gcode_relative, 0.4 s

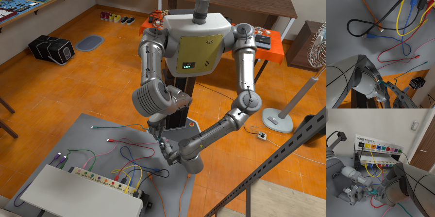R 396 -257 120, 40 -1 -92, 37 -91 17, 0, tips 17 42 134, 18 60 135, 7 49 67, -11 47 60. L 417 -246 112, -95 -31 -1, -5 13 99, 0, tips 18 -40 122, 19 -62 124, 7 -47 77, -11 -44 69. Base. Camera 879 -369 923, -63 17 -76, 21 98 4

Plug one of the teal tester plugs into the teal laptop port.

T1 M100 (thumb) 0.0 -1.1 0.0
T2 G91 G1 X0.0 Y0.0 Z0.0 A0.0 B0.0 C0.0 S3.2
T2 M100 (thumb) -1.2 3.0 0.1
T2 M100 (index) -1.0 -3.1 0.1
